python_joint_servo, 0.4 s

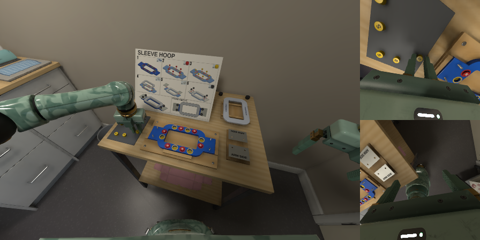R joints 129 100 -106 140 -129 128 -148, 290 -389 157, 0 0 -100, -59 -81 0, 110. L joints 89 41 -92 99 111 -100 89, 500 196 23, 0 0 -100, 0 -100 0, 20. Torso joints 291. Base. Head -1 48. Camera 164 -1 474, 66 -1 -75, -1 -100 0
right.servo_j([2.249, 1.739, -1.846, 2.443, -2.243, 2.233, -2.580])
right.gripper.move(0.110)
left.servo_j([1.548, 0.716, -1.601, 1.731, 1.941, -1.739, 1.561])
left.gripper.move(0.020)
torso.move(0.291)
base.move(0.000, 0.000, 0.000)
head.move(-0.009, 0.846)

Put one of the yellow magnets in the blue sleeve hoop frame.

left.servo_j([1.563, 0.716, -1.601, 1.734, 1.960, -1.752, 1.567])
left.gripper.move(0.010)
